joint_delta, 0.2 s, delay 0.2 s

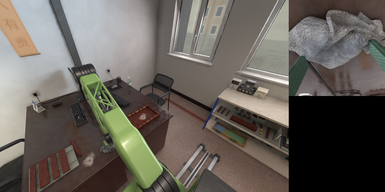R joints 4 63 145 0 -50 -1, 615 -39 45, 38 -3 -92, 6 100 0, 104. Torso joints 801. Base. Camera 2 133 979, 58 -58 -58, -71 -71 0

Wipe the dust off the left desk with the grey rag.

R500521483501495501500 B500500500
